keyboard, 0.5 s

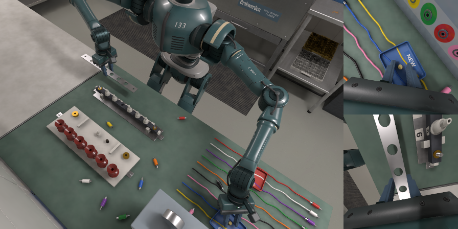R -257 769 779, 0 100 0, -60 0 -80, 31. L 283 806 100, 3 87 -49, -100 0 -6, 28. Base. Camera 834, 7 82 57, 100 -9 0

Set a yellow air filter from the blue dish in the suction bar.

R> x31 L> x28
